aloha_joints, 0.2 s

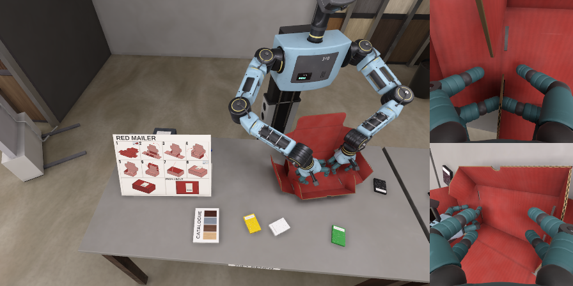R joints 64 39 -70 80 99 -72 124, 528 -100 132, -6 55 -83, -4 -83 -55, 68, tips 19 -41 126, 19 43 129, -19 44 129, -19 -44 129. L joints 66 26 -89 90 67 -84 155, 456 88 36, -1 7 -100, 0 -100 -7, 41, tips 19 27 130, 19 -29 121, -19 -7 107, -19 5 107. Torso joints 787. Base. Camera 1011 -606 986, -65 10 -75, 16 99 -1
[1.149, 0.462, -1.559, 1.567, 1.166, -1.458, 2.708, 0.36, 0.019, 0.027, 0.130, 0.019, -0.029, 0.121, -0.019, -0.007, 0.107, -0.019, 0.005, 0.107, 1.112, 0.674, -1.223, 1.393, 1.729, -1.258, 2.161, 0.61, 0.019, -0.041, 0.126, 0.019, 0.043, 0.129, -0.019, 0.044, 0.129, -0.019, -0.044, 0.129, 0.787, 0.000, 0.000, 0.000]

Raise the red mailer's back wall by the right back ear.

[1.147, 0.462, -1.562, 1.565, 1.158, -1.452, 2.712, 0.36, 0.019, 0.027, 0.130, 0.019, -0.029, 0.121, -0.019, 0.011, 0.090, -0.019, -0.011, 0.090, 1.013, 0.718, -1.130, 1.351, 1.836, -1.154, 1.995, 0.44, 0.019, -0.033, 0.121, 0.019, 0.032, 0.123, -0.019, 0.032, 0.123, -0.019, -0.032, 0.123, 0.786, 0.000, 0.000, 0.000]
